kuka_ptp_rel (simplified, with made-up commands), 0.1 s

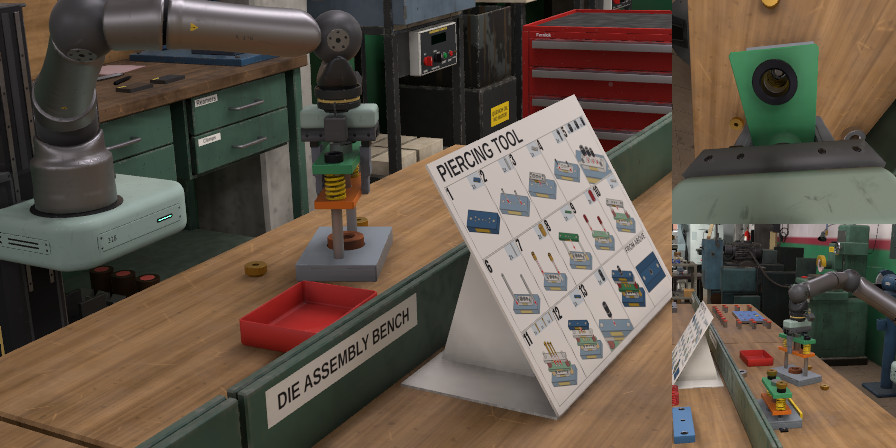R joints -138 -59 -102 87 -58 81 -74, 608 6 120, -1 0 -100, 92 39 0, 58. Torso joints 520. Base. Camera 1499 -1366 552, -53 80 -29, 84 54 -5

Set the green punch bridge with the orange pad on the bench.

PTP_REL {A1 -0.30, A2 0.42, A3 0.37, A4 -0.68, A5 0.43, A6 0.77, A7 -0.10}
GRIP(30.4)
